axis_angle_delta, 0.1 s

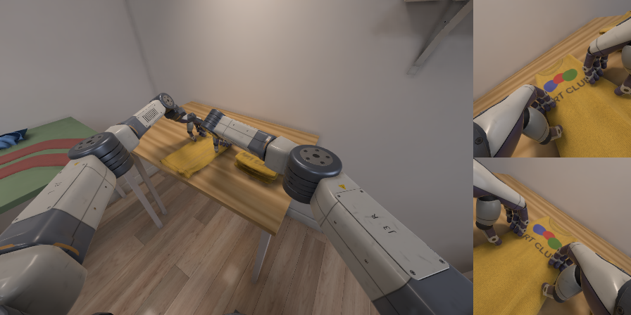R 701 185 25, 8 19 -98, 98 -21 4, 38, tips 15 20 124, 21 73 125, 4 74 125, -12 74 122, -28 76 109. L 763 304 27, -6 -17 -98, -86 52 -3, 38, tips 15 -21 124, 21 -73 125, 4 -73 125, -13 -73 122, -27 -76 110. Base. Head 9 40. Camera 134 13 454, 76 12 -64, 16 -99 0

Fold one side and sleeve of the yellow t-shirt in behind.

right position: 0.0 0.0 -0.6; rotation: 0.02 0.08 -1.00 0.5; gripper: 3.9; thumb: 0.0 0.0 0.0; index: 0.0 0.0 0.0; middle: 0.0 0.0 0.0; ring: 0.0 0.0 0.0; little: 0.0 0.0 0.0
left position: 0.0 0.0 -0.6; gripper: 3.7; thumb: 0.0 0.0 0.0; index: 0.0 0.0 0.0; middle: 0.0 0.0 0.0; ring: 0.0 0.0 0.0; little: 0.0 0.0 0.0
base: 0.0 0.0 0.0
